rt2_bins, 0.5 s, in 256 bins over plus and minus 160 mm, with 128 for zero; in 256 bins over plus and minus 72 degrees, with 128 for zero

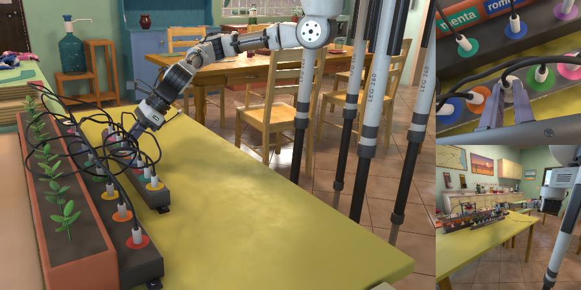R 839 -57 60, 67 -9 -74, -14 -99 -1, 13. Base. Camera 1079 862 434, -46 -80 -38, -87 49 1

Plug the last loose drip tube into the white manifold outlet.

0 129 128 135 128 128 128 255 128 128 128
